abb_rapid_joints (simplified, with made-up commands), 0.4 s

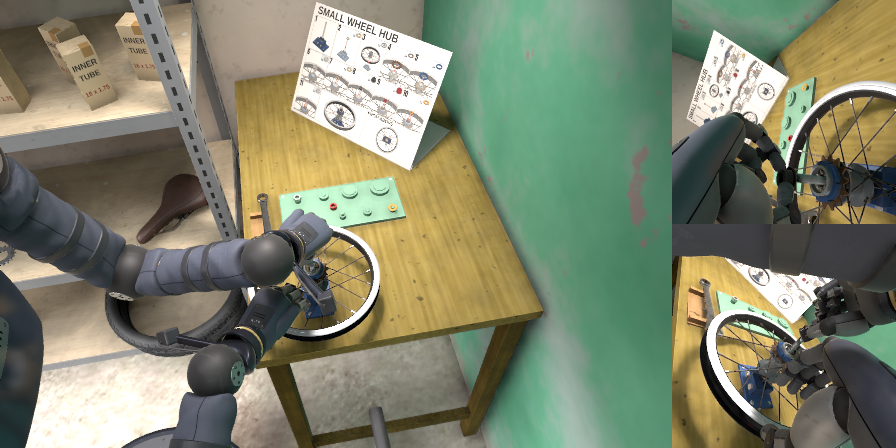R joints 28 11 -68 104 14 -48 20, 403 164 116, 18 29 -94, 50 79 34, 40, tips 15 20 124, 21 75 125, 4 74 126, -12 75 122, -27 77 109. L joints 14 9 -23 110 -38 -111 37, 472 267 148, -18 37 -91, -77 -63 -11, 5, tips 17 -32 106, 18 -60 107, 7 -45 63, -10 -43 56, -22 -42 51. Torso joints 777. Base. Camera 475 -289 897, 6 63 -77, 98 -17 -6
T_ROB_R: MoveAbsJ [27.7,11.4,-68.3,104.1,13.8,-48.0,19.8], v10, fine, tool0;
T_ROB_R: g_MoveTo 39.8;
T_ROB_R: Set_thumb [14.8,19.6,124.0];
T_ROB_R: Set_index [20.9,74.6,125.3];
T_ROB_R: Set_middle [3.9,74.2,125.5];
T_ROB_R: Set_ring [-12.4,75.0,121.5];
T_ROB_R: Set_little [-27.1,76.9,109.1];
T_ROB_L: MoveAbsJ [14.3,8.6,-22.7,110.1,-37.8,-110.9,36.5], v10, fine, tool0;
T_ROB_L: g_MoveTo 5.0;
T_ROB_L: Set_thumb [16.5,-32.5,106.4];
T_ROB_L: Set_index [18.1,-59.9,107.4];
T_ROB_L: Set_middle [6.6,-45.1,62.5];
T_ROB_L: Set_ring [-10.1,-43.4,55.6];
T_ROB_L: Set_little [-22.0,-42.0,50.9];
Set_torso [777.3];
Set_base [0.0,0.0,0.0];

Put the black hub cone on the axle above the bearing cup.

T_ROB_R: MoveAbsJ [27.7,11.4,-68.3,104.3,13.7,-48.1,19.9], v10, fine, tool0;
T_ROB_R: g_MoveTo 40.3;
T_ROB_R: Set_thumb [14.9,18.7,124.3];
T_ROB_R: Set_index [20.9,74.8,125.2];
T_ROB_R: Set_middle [4.0,74.0,125.2];
T_ROB_R: Set_ring [-12.3,74.4,121.5];
T_ROB_R: Set_little [-27.1,77.1,109.0];
T_ROB_L: MoveAbsJ [14.0,8.6,-22.9,109.9,-37.7,-111.0,36.5], v20, fine, tool0;
T_ROB_L: g_MoveTo 0.0;
T_ROB_L: Set_thumb [19.3,-42.6,101.2];
T_ROB_L: Set_index [19.8,-48.8,102.0];
T_ROB_L: Set_middle [6.6,-44.8,63.2];
T_ROB_L: Set_ring [-10.2,-43.7,55.4];
T_ROB_L: Set_little [-21.7,-42.1,51.0];
